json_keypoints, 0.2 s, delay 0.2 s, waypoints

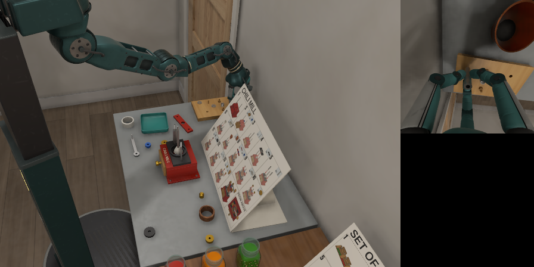R 688 -47 62, 0 0 -100, -75 66 0, 8, tips 0 -12 152, 12 7 152, -10 6 152. Base. Camera -202 -985 1025, 45 59 -67, 81 -58 3
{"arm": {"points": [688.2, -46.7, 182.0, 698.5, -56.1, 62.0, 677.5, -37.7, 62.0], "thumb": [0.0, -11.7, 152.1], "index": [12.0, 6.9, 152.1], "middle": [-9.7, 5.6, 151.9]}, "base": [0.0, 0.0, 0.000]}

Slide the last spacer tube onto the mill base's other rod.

{"arm": {"points": [665.9, -42.4, 221.1, 659.2, -52.5, 101.3, 644.8, -38.7, 102.6], "thumb": [0.0, -0.2, 145.8], "index": [-3.0, -2.1, 143.1], "middle": [2.7, -1.5, 144.7]}, "base": [0.1, 0.0, 0.000]}
